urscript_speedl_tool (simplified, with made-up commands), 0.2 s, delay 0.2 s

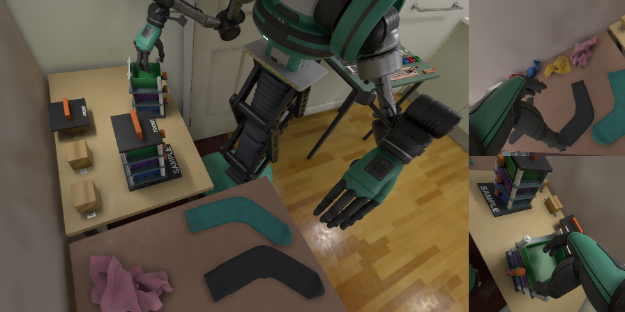R -200 585 813, 9 99 12, -57 15 -81, 58, tips 15 10 124, 24 83 126, 6 83 125, -10 40 66, -21 40 59. L 294 424 230, 0 100 0, 71 0 70, 96, tips 15 12 123, 21 -106 124, 4 -106 126, -13 -107 122, -28 -104 102. Base. Camera 1599, 15 80 58, 98 -18 0

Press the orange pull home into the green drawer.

right: speedl(in_tool([-0.002, 0.003, -0.005, 0.11, 0.14, 0.68]), a=5)
right: rq_move(103)
right: set_thumb([0.000, 0.000, 0.000])
right: set_index([0.000, 0.000, 0.000])
right: set_middle([0.000, 0.000, 0.000])
right: set_ring([0.000, 0.000, 0.000])
right: set_little([0.000, 0.000, 0.000])
left: speedl(in_tool([0.000, 0.000, 0.000, 0.00, 0.00, 0.00]), a=5)
left: rq_move(0)
left: set_thumb([0.000, 0.000, 0.000])
left: set_index([0.000, 0.000, 0.000])
left: set_middle([0.000, 0.000, 0.000])
left: set_ring([0.000, 0.000, 0.000])
left: set_little([0.000, 0.000, 0.000])
set_base([0.000, 0.000, 0.00])
